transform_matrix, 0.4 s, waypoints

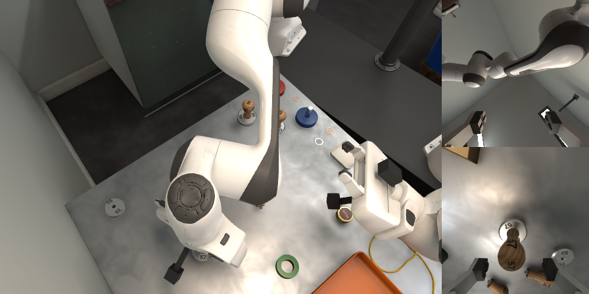R 745 21 81, 0 0 -100, 25 -97 0, 70. L 470 142 255, 20 -88 44, 86 38 36, 76. Camera 822 163 796, -33 -34 -88, -71 70 0
right matrix: 0.969 0.246 -0.004 0.745 0.246 -0.969 -0.002 0.021 -0.004 0.001 -1.000 0.081; gripper: 0.070
left matrix: 0.476 0.855 0.203 0.470 -0.301 0.376 -0.876 0.142 -0.826 0.356 0.437 0.255; gripper: 0.076

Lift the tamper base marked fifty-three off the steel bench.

right matrix: 0.931 0.366 -0.004 0.726 0.366 -0.931 -0.006 -0.052 -0.006 0.004 -1.000 0.108; gripper: 0.076
left matrix: -0.294 0.934 0.205 0.470 -0.482 0.041 -0.875 0.143 -0.825 -0.356 0.438 0.256
